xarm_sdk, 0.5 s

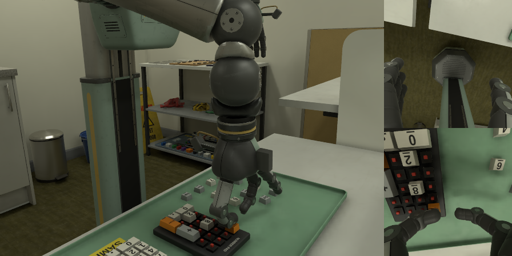R 607 -433 34, 2 6 -100, 13 99 6, 19, tips 0 -19 130, 23 102 129, 0 17 131, -23 102 129. L 400 95 275, 0 0 -100, 0 -100 0, 126, tips 0 76 145, 23 -74 147, 0 -74 147, -23 -74 147. Base. Camera 799 -882 327, -51 81 -27, 85 53 -2
right.set_servo_cartesian([606.7, -433.4, 34.0, 176.3, 0.5, 172.6])
right.set_gripper_position(125)
right.move_thumb(0.0, -19.4, 129.8)
right.move_index(23.0, 101.8, 129.3)
right.move_middle(0.0, 16.8, 130.6)
right.move_ring(-23.0, 102.2, 129.2)
left.set_servo_cartesian([399.9, 95.5, 275.5, -179.9, 0.2, 0.0])
left.set_gripper_position(850)
left.move_thumb(0.0, 75.7, 144.9)
left.move_index(23.0, -74.1, 146.5)
left.move_middle(0.0, -74.1, 146.5)
left.move_ring(-23.0, -74.1, 146.5)
base.move(0.0, 0.0, 0.0)

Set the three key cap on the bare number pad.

right.set_servo_cartesian([572.9, -333.4, 42.2, 177.1, 0.3, 174.9])
right.set_gripper_position(119)
right.move_thumb(0.0, -18.3, 129.2)
right.move_index(23.0, 102.8, 129.3)
right.move_middle(0.0, 16.6, 130.5)
right.move_ring(-23.0, 102.3, 129.1)
left.set_servo_cartesian([399.4, 95.6, 276.1, -179.9, 0.1, 0.0])
base.move(0.1, 0.0, 0.0)
